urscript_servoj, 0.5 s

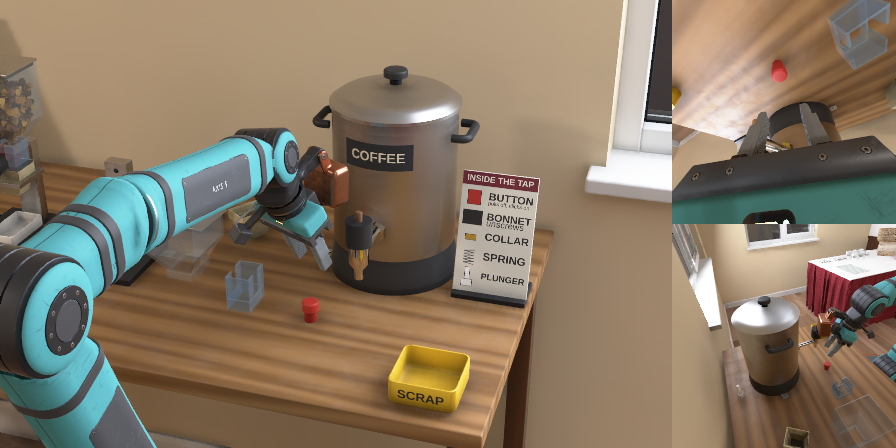R joints 17 -28 130 -9 54 24, 433 -143 920, 36 -24 -90, 61 79 3, 44. Base. Camera -1035 -331 1731, 89 9 -46, 9 -100 -2
servoj([0.2982, -0.4955, 2.2648, -0.1527, 0.9423, 0.4245])
rq_move(153)
set_base([0.000, 0.000, 0.0000])

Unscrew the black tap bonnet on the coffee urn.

servoj([0.3429, -0.4012, 2.0568, -0.1994, 1.2653, 1.2533])
rq_move(130)
